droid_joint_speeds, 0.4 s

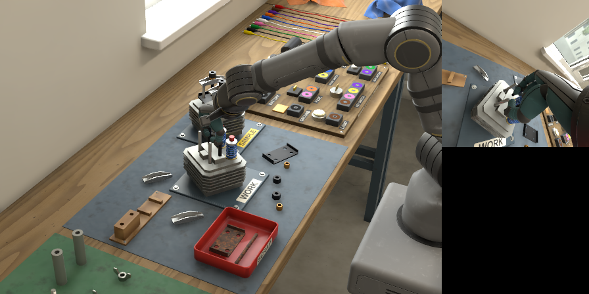R joints -41 20 -30 106 -36 37 75, 535 41 134, 3 -4 -100, 81 -59 5, 7, tips 14 25 90, 15 51 92, 6 37 53. Torso joints 499. Base. Camera 9 1082 887, 36 -75 -55, -90 -44 2

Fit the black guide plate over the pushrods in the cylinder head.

[0.02, -0.09, 0.02, -0.08, 0.05, 0.14, -0.12, 0.87, 0.000, 0.000, 0.000, 0.000, 0.000, 0.000, 0.000, -0.001, 0.014, 0.000, 0.000, 0.000, 0.000]
